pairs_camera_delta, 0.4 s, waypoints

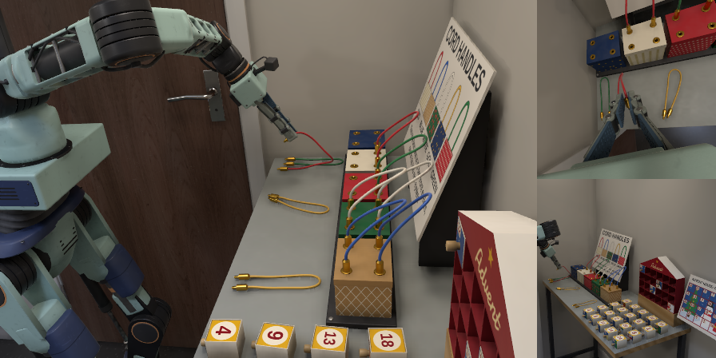R 50 -117 1188, 62 66 42, -4 56 -82, 10. Base. Camera 584, -11 -89 -45

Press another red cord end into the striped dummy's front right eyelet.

position x=+44 y=+8 z=-70 rotation rx=-3.5 ry=+10.7 rz=-22.9 grip=-10 | base forward=+0 left=+0 turn_left=+0.0
